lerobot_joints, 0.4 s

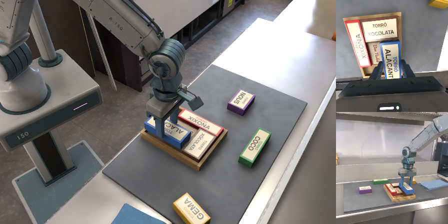R joints -26 29 4 102 -2 50 17, 501 246 78, -1 0 -100, 24 -97 0, 50. Torso joints 543. Camera 911 -83 680, -54 44 -72, 64 77 -1
{"j1.pos": -26.0, "j2.pos": 28.7, "j3.pos": 4.1, "j4.pos": 101.5, "j5.pos": -2.4, "j6.pos": 50.5, "j7.pos": 17.1, "grip.pos": 46, "t1.pos": 542.7}

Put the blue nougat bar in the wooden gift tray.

{"j1.pos": -26.1, "j2.pos": 29.5, "j3.pos": 4.0, "j4.pos": 102.1, "j5.pos": -2.5, "j6.pos": 49.2, "j7.pos": 17.2, "grip.pos": 36, "t1.pos": 542.7}
